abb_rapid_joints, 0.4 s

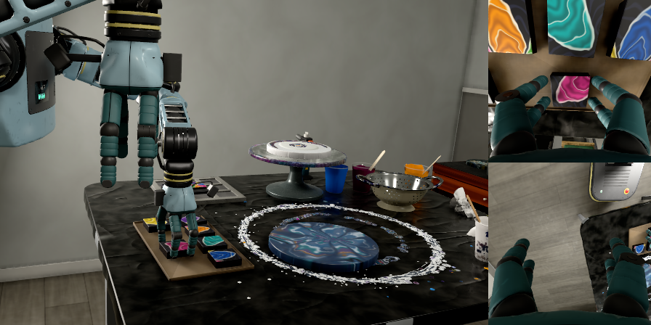R joints -57 80 84 121 99 -115 -67, 319 -429 308, 0 0 -100, 0 100 0, 112, tips 19 -66 131, 19 66 131, -19 66 131, -19 -66 131. L joints 71 18 -100 99 -111 78 14, 377 2 24, 0 0 -100, 33 -94 -1, 62, tips 19 39 131, 19 -39 131, -19 -39 131, -19 38 131. Torso joints 680. Base. Camera 365 -987 440, 15 96 -23, 99 -14 6
T_ROB_R: MoveAbsJ [-57.1,80.2,83.9,120.8,99.5,-115.3,-66.5], vmax, fine, tool0;
T_ROB_R: g_MoveTo 111.7;
T_ROB_R: Set_thumb [18.6,-65.9,131.2];
T_ROB_R: Set_index [18.6,65.7,131.2];
T_ROB_R: Set_middle [-18.6,65.7,131.2];
T_ROB_R: Set_ring [-18.6,-65.7,131.2];
T_ROB_L: MoveAbsJ [71.1,18.1,-99.6,99.3,-110.6,78.4,14.0], vmax, fine, tool0;
T_ROB_L: g_MoveTo 62.0;
T_ROB_L: Set_thumb [18.6,39.3,131.3];
T_ROB_L: Set_index [18.6,-38.8,131.0];
T_ROB_L: Set_middle [-18.6,-38.8,131.1];
T_ROB_L: Set_ring [-18.6,38.4,130.6];
Set_torso [679.8];
Set_base [0.0,0.0,0.0];

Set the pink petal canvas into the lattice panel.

T_ROB_L: MoveAbsJ [71.0,18.0,-99.6,99.2,-110.7,78.4,14.1], vmax, fine, tool0;
T_ROB_L: g_MoveTo 52.2;
T_ROB_L: Set_thumb [18.6,34.4,131.3];
T_ROB_L: Set_index [18.6,-33.8,131.0];
T_ROB_L: Set_middle [-18.6,-33.8,131.1];
T_ROB_L: Set_ring [-18.6,33.4,130.6];
Set_base [-0.2,0.1,0.0];
